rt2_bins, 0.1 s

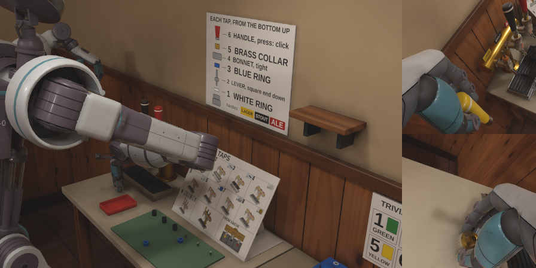R 482 237 26, -2 -5 -100, 52 85 -5, 29, tips 22 33 153, 33 82 155, 9 82 154. L 575 544 408, 0 1 -100, -73 68 0, 19, tips 22 -34 153, 35 -75 154, 9 -74 154. Camera -506 -1230 947, 66 65 -37, 70 -71 0

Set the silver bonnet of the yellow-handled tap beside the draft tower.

0 128 128 127 128 128 128 226 128 128 128 128 128 128 128 128 128 128 128 128 128 128 128 245 128 128 128 128 128 128 128 128 128
